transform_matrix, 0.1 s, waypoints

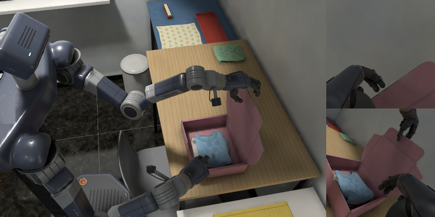R 570 -159 1028, 28 29 -91, 64 66 40, 82, tips 15 -2 124, 24 95 126, 6 95 126, -10 40 66, -21 39 60. L 772 57 1194, 52 7 -85, -84 -12 -52, 47, tips 15 -16 124, 24 -78 125, 6 -77 125, -10 -41 66, -22 -39 60. Base. Camera 445 -641 1996, 1 63 -78, 100 -3 -1
right matrix: -0.718 0.637 0.281 0.570 0.696 0.656 0.291 -0.159 0.001 0.404 -0.915 1.028; gripper: 0.082; thumb: 0.015 -0.002 0.124; index: 0.024 0.095 0.126; middle: 0.006 0.095 0.126; ring: -0.010 0.040 0.066; little: -0.021 0.039 0.060
left matrix: 0.142 -0.844 0.517 0.772 -0.990 -0.122 0.073 0.057 0.002 -0.522 -0.853 1.194; gripper: 0.047; thumb: 0.015 -0.016 0.124; index: 0.024 -0.078 0.125; middle: 0.006 -0.077 0.125; ring: -0.010 -0.041 0.066; little: -0.022 -0.039 0.060
base: 0.000 0.000 0.000

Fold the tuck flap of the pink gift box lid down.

right matrix: -0.718 0.637 0.281 0.571 0.696 0.657 0.291 -0.159 0.001 0.404 -0.915 1.029; thumb: 0.016 -0.001 0.125; index: 0.024 0.096 0.125; ring: -0.011 0.040 0.066; little: -0.020 0.039 0.060
left matrix: 0.143 -0.845 0.516 0.772 -0.990 -0.122 0.074 0.057 0.001 -0.521 -0.854 1.179; middle: 0.006 -0.078 0.125; ring: -0.010 -0.040 0.066; little: -0.022 -0.039 0.059
base: -0.001 0.001 0.000
